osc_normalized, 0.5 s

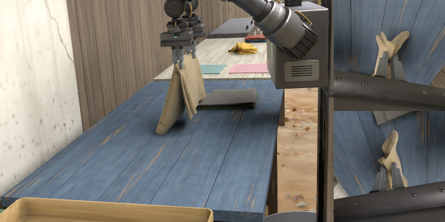R 438 -69 259, 0 0 -100, -99 15 0, 11. L 470 140 258, 0 0 -100, 99 -14 0, 8. Base. Camera 296 1840 580, 13 -95 -27, -99 -11 -7

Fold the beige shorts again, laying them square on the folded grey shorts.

[0.002, 0.002, 0.238, 0.000, 0.000, 0.000, 0.90, -0.001, 0.000, 0.235, 0.000, 0.000, 0.000, 0.91, 0.000, 0.000, 0.000]
